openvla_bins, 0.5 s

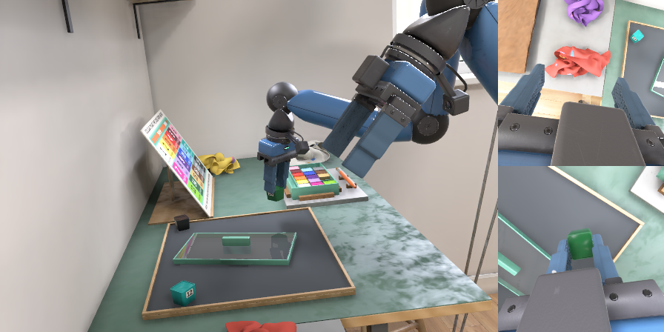R 66 48 1171, -5 92 39, 73 -24 65, 31. L 120 -16 583, -56 81 16, -7 -25 97, 94. Camera 457, -10 -96 -25

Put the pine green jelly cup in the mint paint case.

184 104 198 135 198 147 59 128 128 128 128 128 128 255
